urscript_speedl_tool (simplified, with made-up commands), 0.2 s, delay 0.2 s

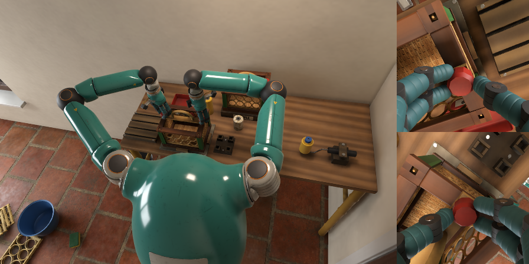R -107 931 738, 1 100 0, 42 0 -91, 19, tips 0 -17 145, 12 19 146, -12 18 147. L -287 932 784, 0 100 0, -75 0 66, 19, tips 0 18 145, 12 -17 147, -12 -19 146. Base. Camera 1106, -10 81 58, 99 13 0

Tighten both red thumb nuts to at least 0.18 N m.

right: speedl(in_tool([0.005, -0.001, 0.001, 0.00, 0.01, 2.17]), a=5)
right: rq_move(247)
right: set_thumb([0.000, 0.000, 0.000])
right: set_index([0.000, 0.006, 0.002])
right: set_middle([0.000, 0.000, 0.000])
left: speedl(in_tool([-0.004, -0.001, -0.001, 0.01, 0.01, 2.19]), a=5)
left: rq_move(247)
left: set_thumb([0.000, 0.000, 0.000])
left: set_index([0.000, 0.000, 0.000])
left: set_middle([0.000, 0.000, 0.000])
set_base([0.000, 0.000, 0.00])
